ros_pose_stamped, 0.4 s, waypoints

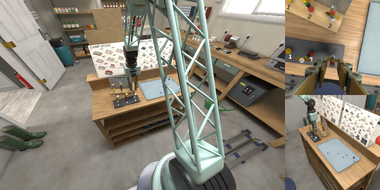R 725 27 997, 0 0 -100, 0 -100 0, 28. Camera 59 182 1582, 67 -25 -70, -34 -94 0
pose: {position: {x: 0.7246, y: 0.0273, z: 0.9969}, orientation: {x: 1.000, y: -0.001, z: 0.000, w: 0.001}}
gripper: {position: 0.0282}

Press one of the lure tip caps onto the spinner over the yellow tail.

pose: {position: {x: 0.7321, y: -0.0115, z: 1.0365}, orientation: {x: 1.000, y: 0.000, z: -0.001, w: 0.001}}
